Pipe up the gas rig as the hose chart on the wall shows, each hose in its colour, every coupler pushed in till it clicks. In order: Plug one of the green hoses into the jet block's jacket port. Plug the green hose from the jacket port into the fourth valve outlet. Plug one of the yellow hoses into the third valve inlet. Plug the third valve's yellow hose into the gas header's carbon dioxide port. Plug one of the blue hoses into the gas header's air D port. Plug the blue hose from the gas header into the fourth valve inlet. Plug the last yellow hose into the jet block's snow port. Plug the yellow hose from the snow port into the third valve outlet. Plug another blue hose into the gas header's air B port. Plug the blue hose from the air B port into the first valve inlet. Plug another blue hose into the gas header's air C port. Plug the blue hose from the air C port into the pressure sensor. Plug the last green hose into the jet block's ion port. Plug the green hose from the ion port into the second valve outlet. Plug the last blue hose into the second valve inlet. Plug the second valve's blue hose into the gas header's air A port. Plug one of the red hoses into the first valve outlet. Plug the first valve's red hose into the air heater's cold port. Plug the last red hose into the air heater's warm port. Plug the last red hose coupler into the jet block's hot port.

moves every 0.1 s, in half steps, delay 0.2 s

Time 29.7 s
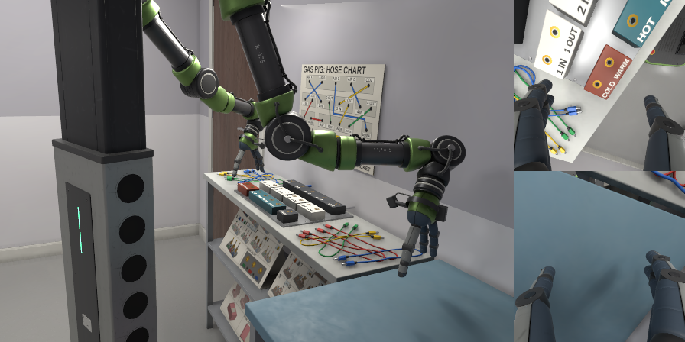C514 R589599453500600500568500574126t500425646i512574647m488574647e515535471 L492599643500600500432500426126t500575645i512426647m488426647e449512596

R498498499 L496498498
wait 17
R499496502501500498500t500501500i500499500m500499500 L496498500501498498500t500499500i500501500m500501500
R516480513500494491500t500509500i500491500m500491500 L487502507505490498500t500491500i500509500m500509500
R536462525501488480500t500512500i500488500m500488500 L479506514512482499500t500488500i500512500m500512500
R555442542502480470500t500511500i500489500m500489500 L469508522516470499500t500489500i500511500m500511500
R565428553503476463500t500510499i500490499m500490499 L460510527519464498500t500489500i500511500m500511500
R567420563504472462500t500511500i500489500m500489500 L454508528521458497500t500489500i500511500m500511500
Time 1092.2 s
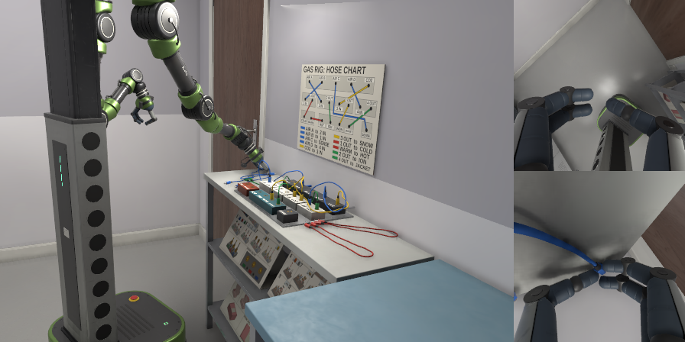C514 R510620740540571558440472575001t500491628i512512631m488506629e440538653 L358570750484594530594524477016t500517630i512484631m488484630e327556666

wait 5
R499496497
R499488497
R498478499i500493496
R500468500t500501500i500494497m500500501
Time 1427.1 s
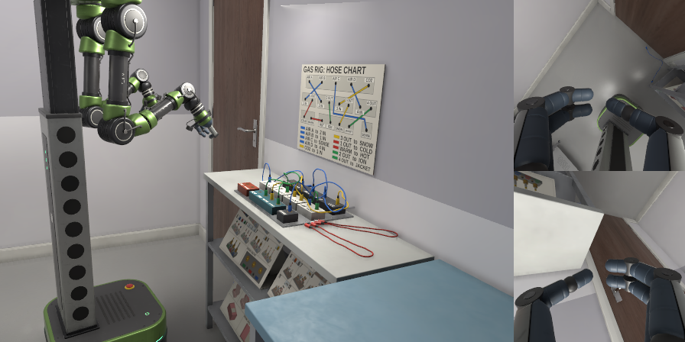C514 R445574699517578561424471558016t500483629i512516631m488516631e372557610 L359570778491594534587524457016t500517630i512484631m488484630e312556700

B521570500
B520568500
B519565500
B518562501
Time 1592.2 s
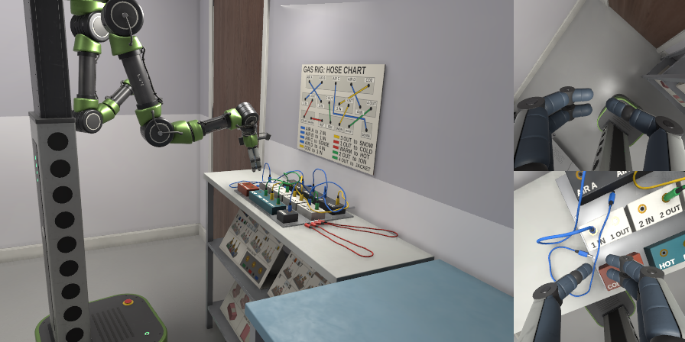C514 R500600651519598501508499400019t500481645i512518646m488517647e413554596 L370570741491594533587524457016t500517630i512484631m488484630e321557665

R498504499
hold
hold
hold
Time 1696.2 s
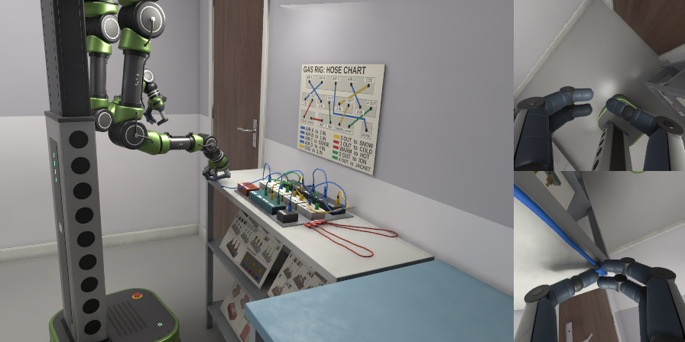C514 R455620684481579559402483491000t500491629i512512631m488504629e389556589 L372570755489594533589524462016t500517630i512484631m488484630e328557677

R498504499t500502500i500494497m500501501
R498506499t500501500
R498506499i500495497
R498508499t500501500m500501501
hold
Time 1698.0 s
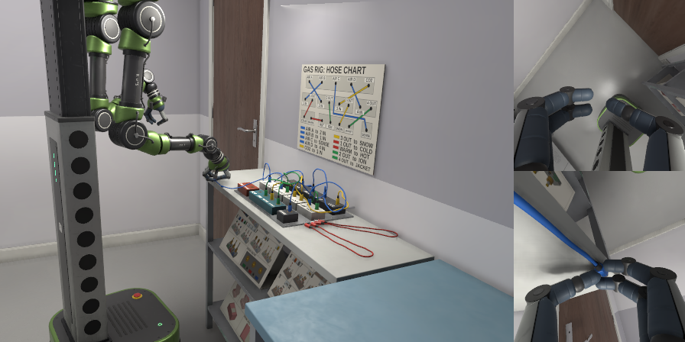C514 R455621684482579559402483492000t500493627i512513631m488501628e389556589 L372570755489594533589524462016t500517630i512484631m488484630e328557677

R531458514t500502500i500491494m500501500
R529464515t500501501i500491495m500502501
R518476509t500501500
hold
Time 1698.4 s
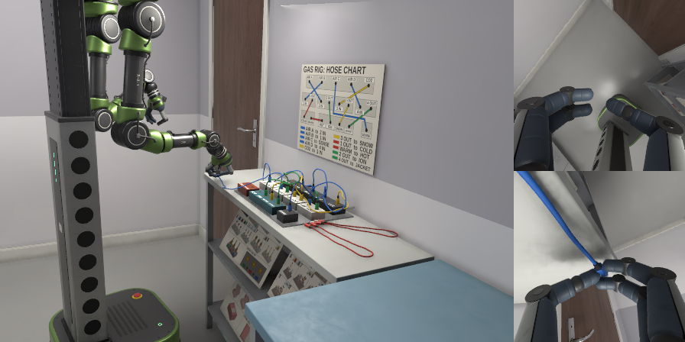C514 R458616686482579559402483492000t500492628i512513631m488502628e391557591 L372570755489594533589524462016t500517630i512484631m488484630e328557677

R503494499i500492495
hold
hold
hold
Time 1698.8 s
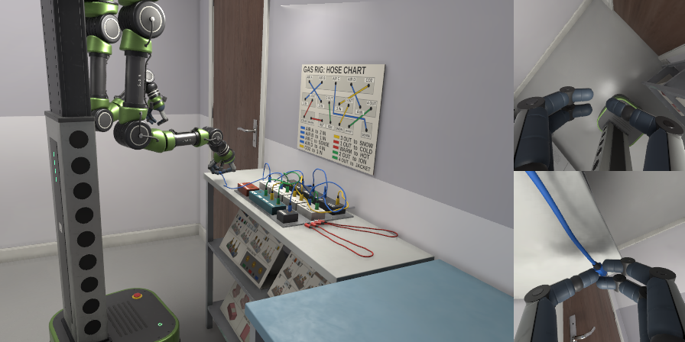C514 R460614687481579559402483492000t500491629i512512631m488503629e392557592 L372570755489594533589524462016t500517630i512484631m488484630e328557677

R487508495501500498500
R475518492
R465532489502500496500
R466536487
R473532491502500496500
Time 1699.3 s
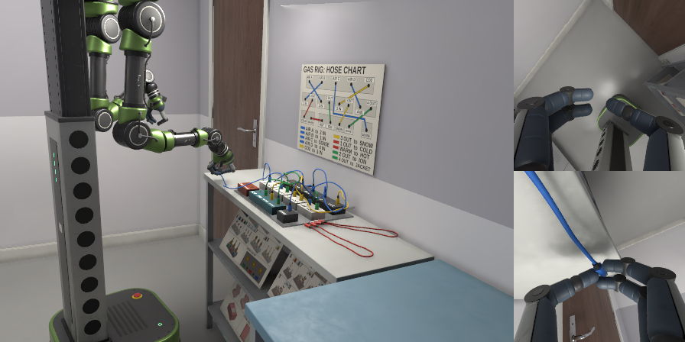C514 R459615686482579559402484492000t500491629i512512631m488503629e391557591 L372570755489594533589524462016t500517630i512484631m488484630e328557677

R485522495
hold
hold
hold
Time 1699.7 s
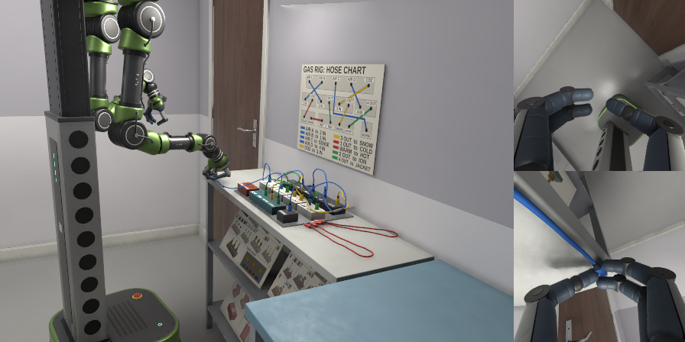C514 R455620685483578560401486491000t500491629i512512631m488503629e389556588 L372570755489594533589524462016t500517630i512484631m488484630e328557677

hold
Ri500494496
Rt500501500i500498499
Rt500499500i500501500m500501500
Rt500498500i500502500m500502500
Rt500496500i500503500m500504500
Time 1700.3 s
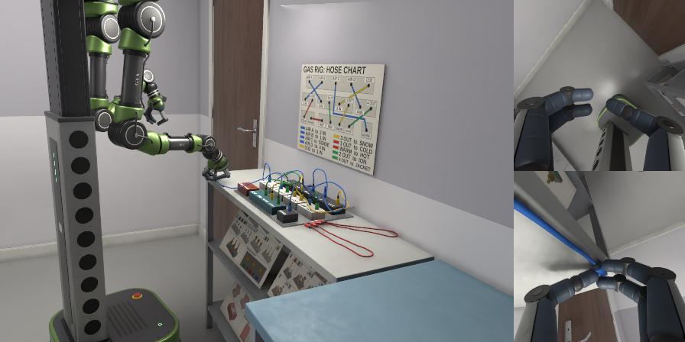C514 R454621685483578560401486491000t500491629i512513631m488503629e389556588 L372570755489594533589524462016t500517630i512484631m488484630e328557677

Rt500495500i500504500m500505500
Ri500503499m500509501
Ri500500499
Ri500498499m500506501
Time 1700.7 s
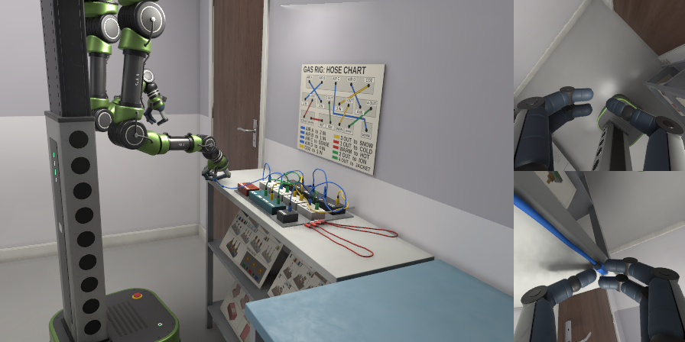C514 R454621685483578560401486491008t500486629i512516632m488507629e389556588 L372570755489594533589524462016t500517630i512484631m488484630e328557677

Rm500503501
Rm500502501
R500502500
R500504500
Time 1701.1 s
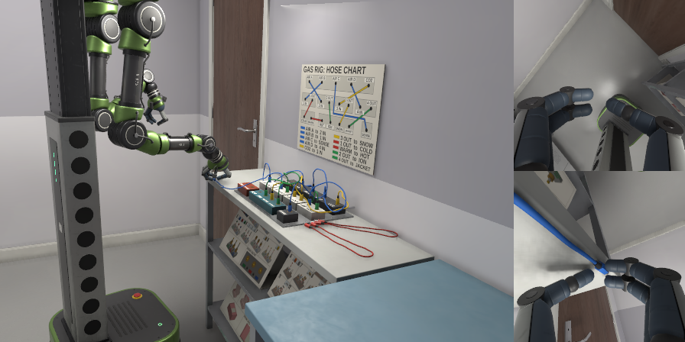C514 R454621685483578560401486491013t500485629i512515631m488513630e389556588 L372570755489594533589524462016t500517630i512484631m488484630e328557677

R499506502
R497506501
R497506501
hold
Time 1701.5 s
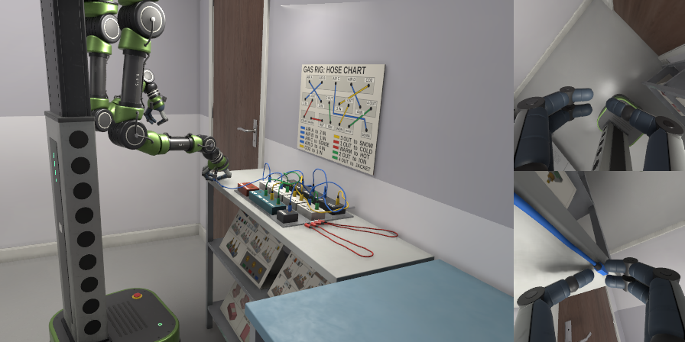C514 R455621685484578560401486491013t500485629i512515631m488514630e389556589 L372570755489594533589524462016t500517630i512484631m488484630e328557677

hold
Rt500504500i500496500m500498502
Ri500495500m500497501
Rt500505500i500495500
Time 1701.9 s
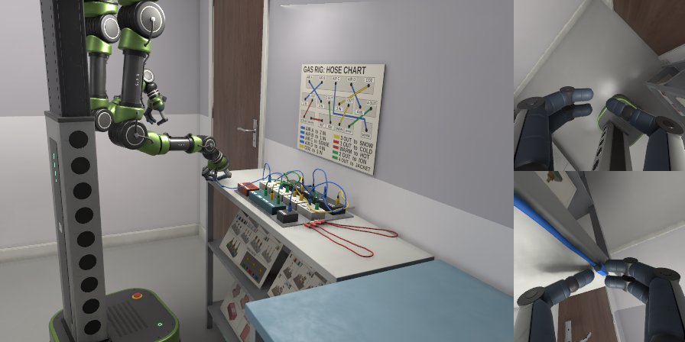C514 R455621686484578560401486491012t500485629i512515631m488513629e389556589 L372570755489594533589524462016t500517630i512484631m488484630e328557677

Rt500505501i500501500m500497502
Rt500499500m500497502
Rm500497502
Rm500496501
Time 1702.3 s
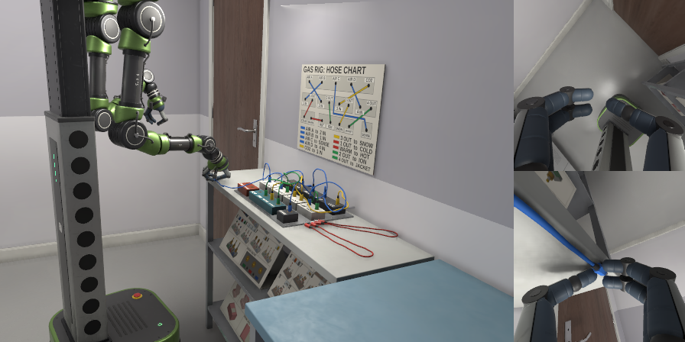C514 R454621686484578560401486491005t500489630i512512631m488510629e389556589 L372570755489594533589524462016t500517630i512484631m488484630e328557677

Rm500496502
Rt500503499i500499499m500501501
R497506496i500498499
hold
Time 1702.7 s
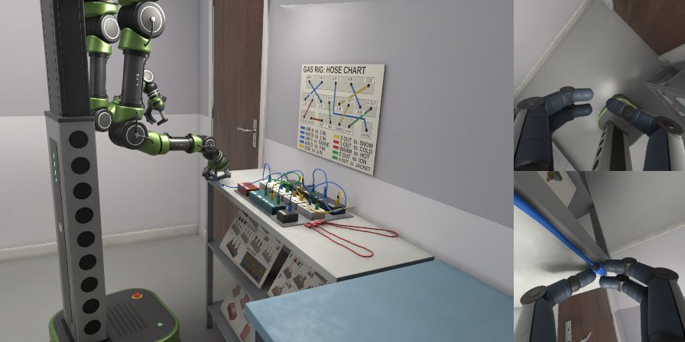C514 R455621686484578560401486491006t500487630i512514631m488506629e390556589 L372570755489594533589524462016t500517630i512484631m488484630e328557677

Rm500501501
hold
hold
hold
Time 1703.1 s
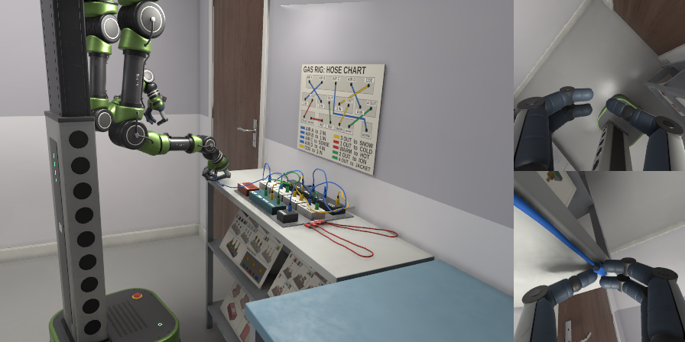C514 R455621686484578560401486491004t500489629i512513630m488507629e390556589 L372570755489594533589524462016t500517630i512484631m488484630e328557677

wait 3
Rt500504498i500497499m500498500
Rt500508495i500494497m500496498
Rt500510493i500492496m500494497
Rt500509494m500495498
R499494497t500507496i500490495m500497500
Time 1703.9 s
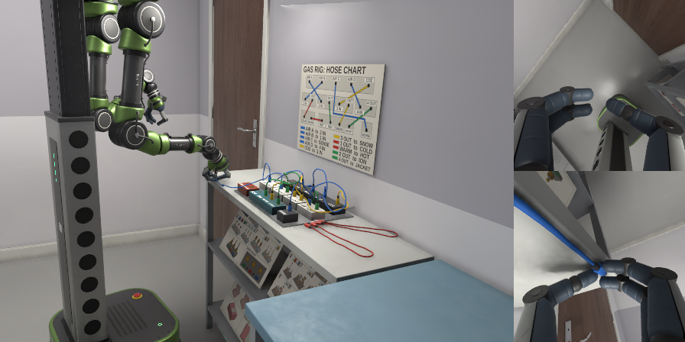C514 R455621686484578560401486491001t500491628i512513630m488505628e390556589 L372570755489594533589524462016t500517630i512484631m488484630e328557677

R501484498t500505498m500498500
R512470504
R524462510t500503500i500491496m500500501
R531460514t500501500i500493496m500501501
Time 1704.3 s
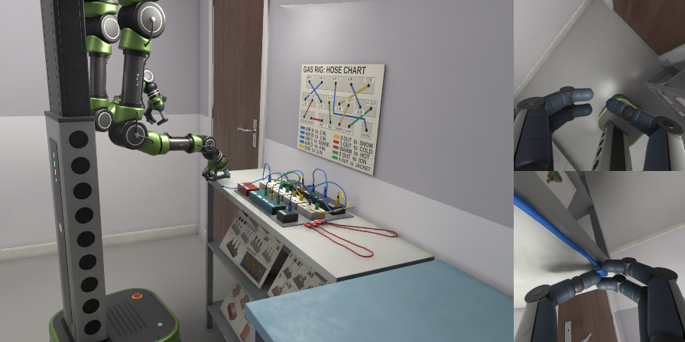C514 R455621686483578560401486491000t500493626i512513631m488502627e389556589 L372570755489594533589524462016t500517630i512484631m488484630e328557677

R529464515t500500501m500502501
R520476510t500502500
Rt500502500
hold
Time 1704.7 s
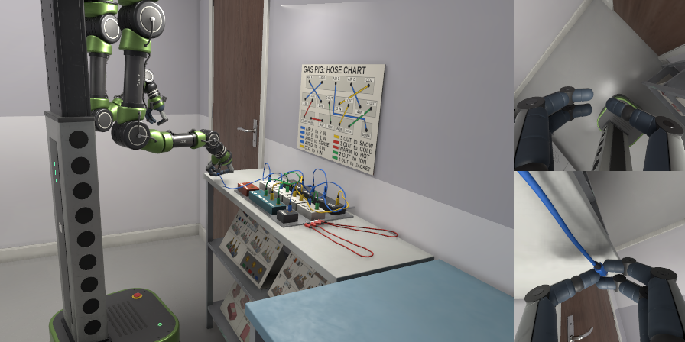C514 R459615688483578560401486491000t500491628i512513631m488503628e391557591 L372570755489594533589524462016t500517630i512484631m488484630e328557677

hold
hold
R499476497502502501500
R503450495503504504500
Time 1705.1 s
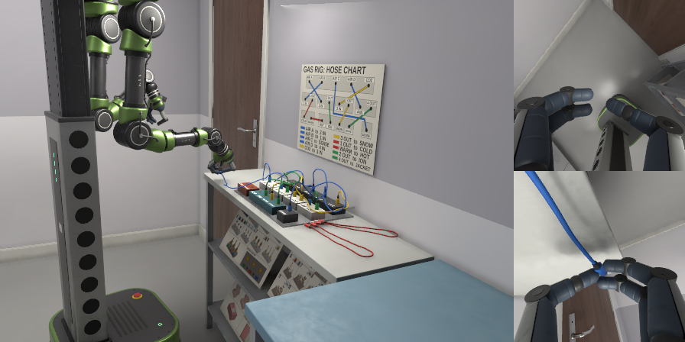C514 R460613688483578560401486491000t500491629i512513631m488504628e392557592 L372570755489594533589524462016t500517630i512484631m488484630e328557677

R509418491507508508500
R515398488512514513500
R523388485520522519500
R530388481525528526500
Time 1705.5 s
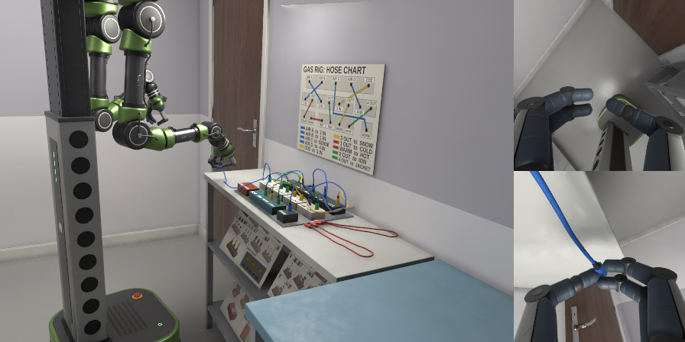C514 R462603687483576563402482495000t500491629i512513631m488504628e391557592 L372570755489594533589524462016t500517630i512484631m488484630e328557677

R533398479529534531500
R536412478534538535500
R534428477535540538500t500502499
R533440479536542539500
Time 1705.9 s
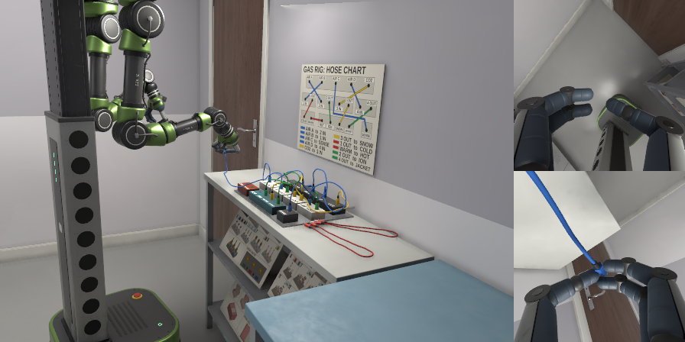C514 R466587685484565575405469507000t500491629i512513631m488504628e390557593 L372570755489594533589524462016t500517630i512484631m488484630e328557677

R531446478536542539500
R531452480536542539500
R531456480536542539500
R531460480536542539500
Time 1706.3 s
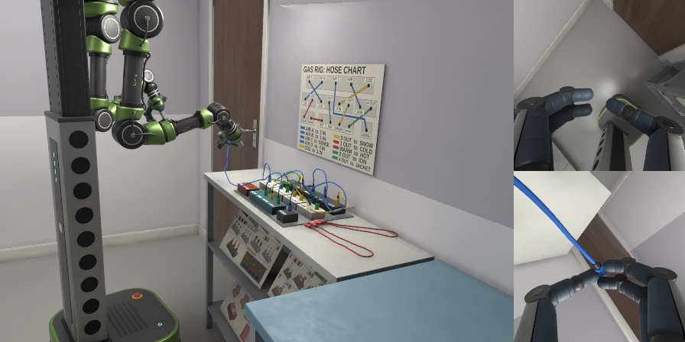C514 R472577682492545589417447519001t500491629i512513631m488504628e389557594 L372570755489594533589524462016t500517630i512484631m488484630e328557677

R531462480536542539500
R530462481536542539500
R528464481536540539500
R528466481536540539500
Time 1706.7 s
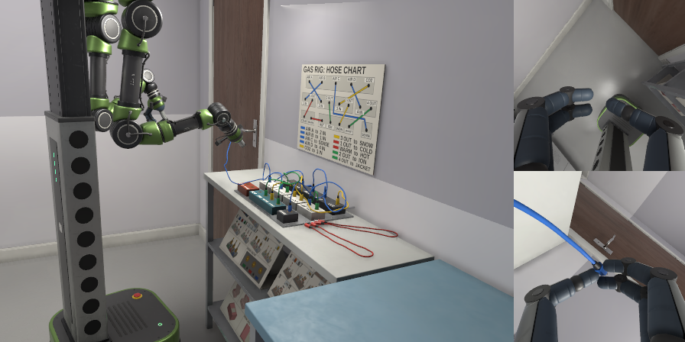C514 R478570679506526596437426524001t500491629i512513631m488504628e386556594 L372570755489594533589524462016t500517630i512484631m488484630e328557677

R528468481535540541500
R529468483537540541500
R529470483537540541500
R529470483537540541500
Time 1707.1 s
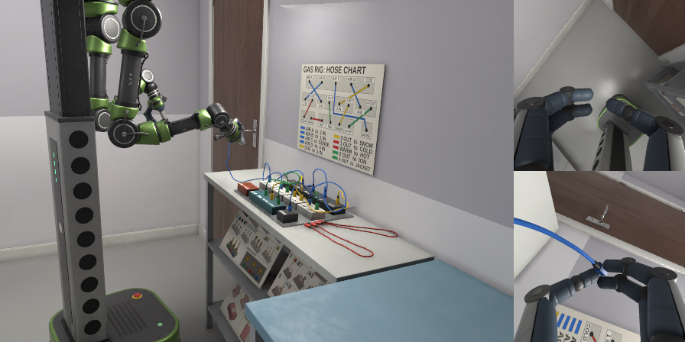C514 R483564677525509596461410519001t500491629i512513631m488504628e383556594 L372570755489594533589524462016t500517630i512484631m488484630e328557677

R529474483535540541500
R528476485536540543500i500492495m500499500
R528478485536540543500
R530478486536538543500
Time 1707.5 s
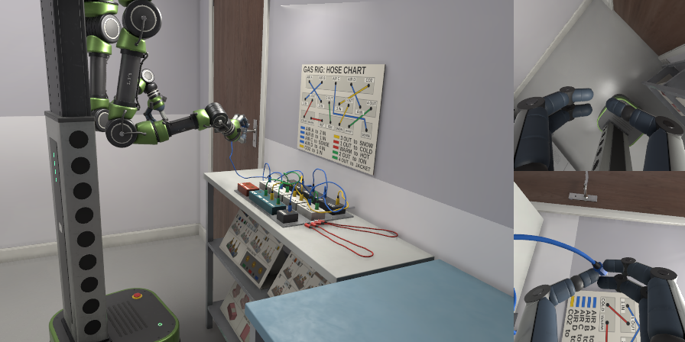C514 R488559674546498589486401505001t500491629i512513631m488504628e382555593 L372570755489594533589524462016t500517630i512484631m488484630e328557677

R530480486537538541500
R531482487537538541500
R532486485536538543500
R532488485536536543500
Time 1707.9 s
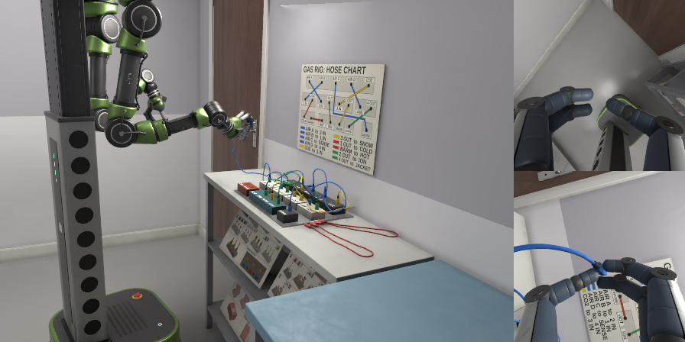C514 R494555672565495576510402485000t500491629i512513631m488503628e381555593 L372570755489594533589524462016t500517630i512484631m488484630e328557677

R531490487536536543500
R531492487538536544500
R534496486537536546500
R536498487537534546500
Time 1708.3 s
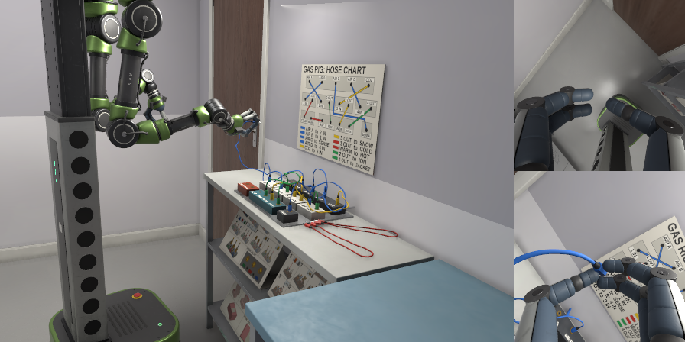C514 R500554669580499560527412461000t500490629i512513631m488503628e383556593 L372570755489594533589524462016t500517630i512484631m488484630e328557677

R536502487537534546500
R536504487538534544500
R538506488538534544500
R539510486537534546500
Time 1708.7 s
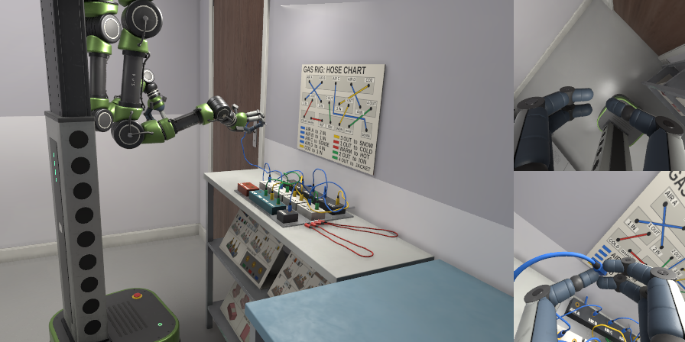C514 R506554667590510543538431438000t500490629i512513631m488503628e387556594 L372570755489594533589524462016t500517630i512484631m488484630e328557677

R539512486537534546500
R539516486537532546500
R539520486540532545500
R539524484540530545500
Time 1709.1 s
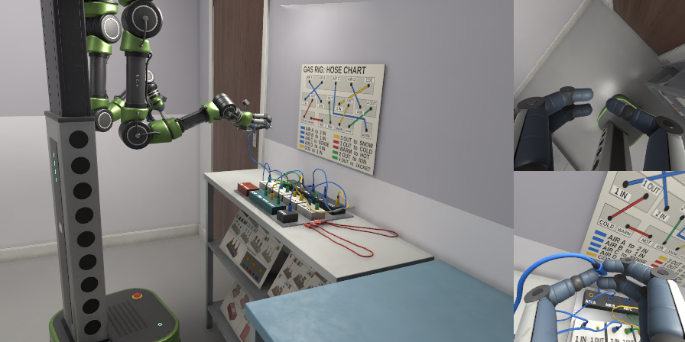C514 R513556664592526529538457418000t500490629i512513631m488503628e393557597 L372570755489594533589524462016t500517630i512484631m488484630e328557677

R540534482539530547500
R543542482539530547500
R543562482538528544500
R543580482535526541500
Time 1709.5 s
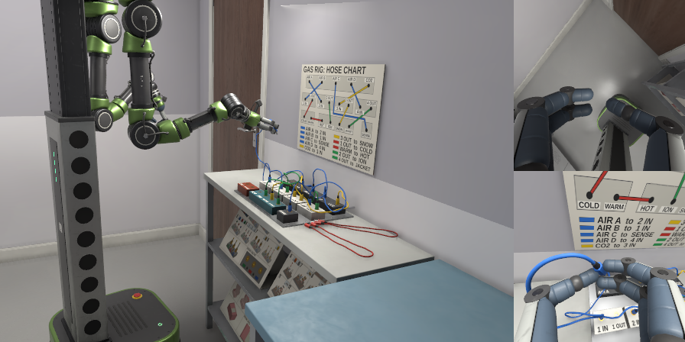C514 R520561662587544522530486406000t500490629i512513631m488503628e399558600 L372570755489594533589524462016t500517630i512484631m488484630e328557677

R537598485530522533500
R531608487524518528500
R525616490519514523500t500503499
R523614494519512521500t500504498i500491494
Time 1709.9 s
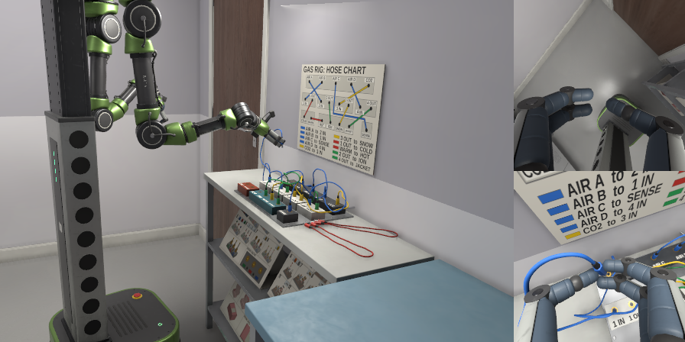C514 R527575659578559520517510402000t500490629i512513631m488503628e405558603 L372570755489594533589524462016t500517630i512484631m488484630e328557677

R517598497516510517500t500505498i500490494m500498499
R514576498513508514500t500506497i500490493
R507546499t500507496i500489492m500497498
R503522499504502505500t500503499i500491494m500499500
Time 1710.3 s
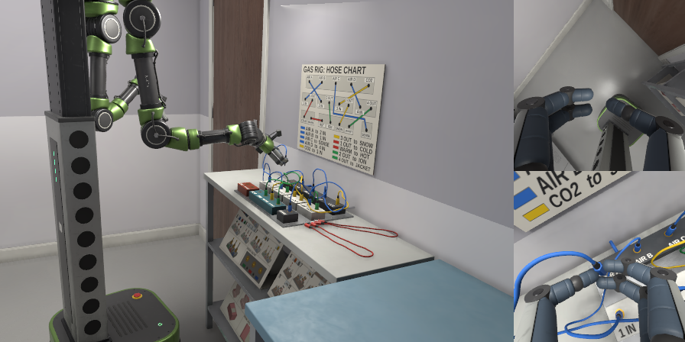C514 R530593659572566521509522403000t500491629i512513631m488502628e409557604 L372570755489594533589524462016t500517630i512484631m488484630e328557677

R498506499t500502500i500492495m500502501
Rm500502501
hold
hold
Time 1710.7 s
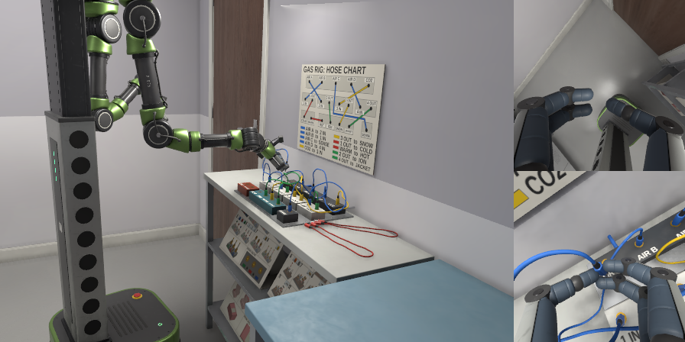C514 R531598659571567522506525403000t500491629i512513631m488502628e411557604 L372570755489594533589524462016t500517630i512484631m488484630e328557677

R513502505499500497500
R529506510
R538512513500500496500
R537518510500500496500
